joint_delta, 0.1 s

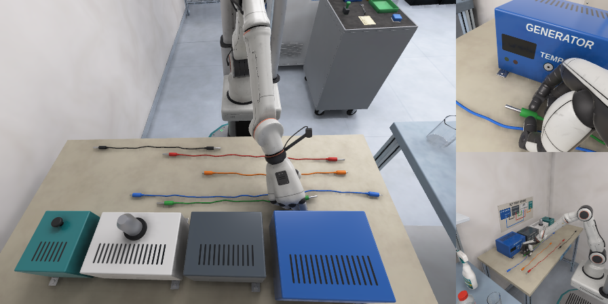R joints -8 18 117 72 19 -60, 652 199 849, -2 42 -91, 100 3 0, 2, tips 25 48 155, 26 79 157, 9 62 94, -14 59 84, -31 58 76. Torso joints 427. Base. Camera 955 -3 1564, -58 -7 -81, -3 100 -6

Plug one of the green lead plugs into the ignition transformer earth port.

R498486502461494553498t500502499i500497499m500500500r500500500l501500500 B500500500
